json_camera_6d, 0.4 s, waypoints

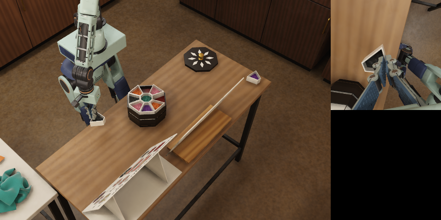R -337 24 1725, -1 62 78, -97 -20 15, 2. Base. Camera 1479, 1 -62 -78
{"arm": {"position": [-0.337, 0.024, 1.725], "rotation": [-0.253, 0.755, -0.605, -0.967, -0.204, 0.150], "gripper": 0.002}, "base": [0.000, 0.000, 0.000]}

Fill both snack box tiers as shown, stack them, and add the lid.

{"arm": {"position": [-0.270, -0.031, 1.691], "rotation": [0.461, 0.702, -0.543, -0.887, 0.355, -0.294], "gripper": 0.000}, "base": [0.000, 0.000, 0.000]}
